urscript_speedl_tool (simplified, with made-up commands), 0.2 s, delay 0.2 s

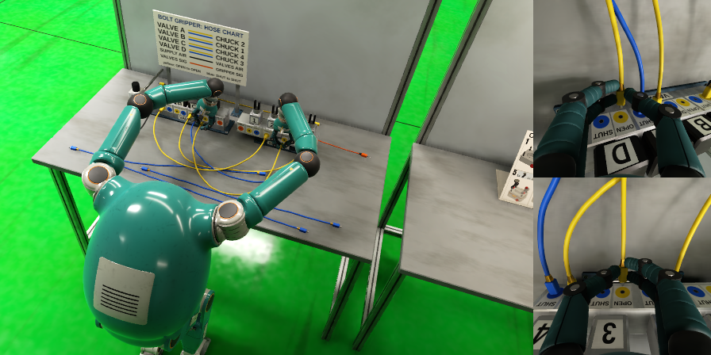R 167 1227 1353, 1 100 5, -97 -1 25, 5, tips 0 -10 145, 12 11 146, -12 13 147. L -184 1231 1460, -27 95 14, -90 -31 31, 6, tips 0 10 144, 12 -12 146, -12 -14 146. Base. Camera 1293, 6 73 69, 100 -8 0

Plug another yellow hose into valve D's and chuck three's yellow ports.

right: speedl(in_tool([-0.022, -0.001, -0.002, -0.02, 0.31, -0.09]), a=5)
right: rq_move(255)
right: set_thumb([0.000, 0.000, 0.000])
right: set_index([0.000, 0.000, 0.000])
right: set_middle([0.000, 0.000, 0.000])
left: speedl(in_tool([-0.021, -0.002, -0.008, 0.00, 0.00, 0.00]), a=5)
left: rq_move(255)
left: set_thumb([0.000, 0.000, 0.000])
left: set_index([0.000, 0.000, 0.000])
left: set_middle([0.000, 0.000, 0.000])
set_base([0.000, 0.000, 0.00])
